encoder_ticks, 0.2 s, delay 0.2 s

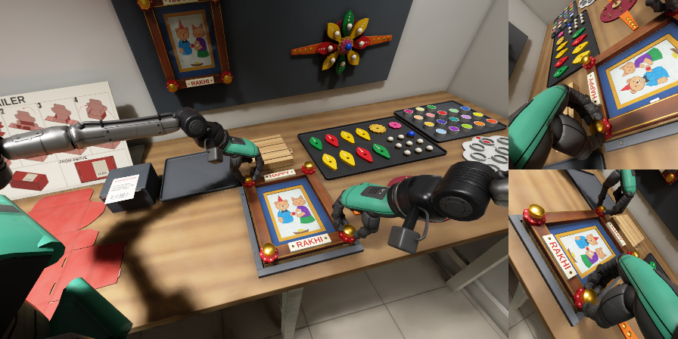R joints 121 28 -129 109 98 -21 4, 451 22 59, 1 0 -100, 35 94 0, 17, tips 14 30 124, 25 61 125, 5 62 125, -10 43 56, -22 42 51. L joints 92 81 -96 110 91 -41 -11, 494 300 59, 0 0 -100, -80 60 0, 17, tips 15 -30 124, 25 -61 125, 6 -62 125, -10 -42 56, -22 -41 51. Torso joints 222. Base. Head 30 35. Camera 141 44 479, 62 41 -67, 49 -87 -7
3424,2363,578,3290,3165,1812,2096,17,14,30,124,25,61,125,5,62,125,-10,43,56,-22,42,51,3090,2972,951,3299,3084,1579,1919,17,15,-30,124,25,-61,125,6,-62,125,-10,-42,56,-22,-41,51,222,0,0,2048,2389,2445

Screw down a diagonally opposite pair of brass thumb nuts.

3412,2358,608,3361,2722,1673,2752,2,18,59,113,21,48,121,5,50,120,-10,43,56,-21,41,51,3071,2913,983,3173,3349,1463,1469,2,17,-48,118,22,-51,121,6,-55,122,-10,-43,56,-21,-41,51,223,0,0,2048,2388,2444
